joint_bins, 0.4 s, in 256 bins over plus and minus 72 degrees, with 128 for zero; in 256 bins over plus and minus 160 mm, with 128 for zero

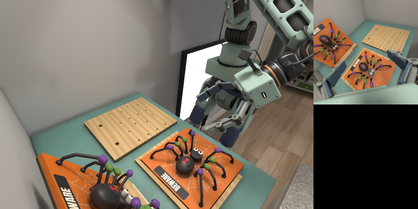R joints -7 46 55 106 -85 88 -42, 515 213 196, 58 -50 -64, -65 -76 0, 138. Torso joints 417. Camera 848 439 486, -50 -66 -57, -80 60 2

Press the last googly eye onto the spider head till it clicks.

done
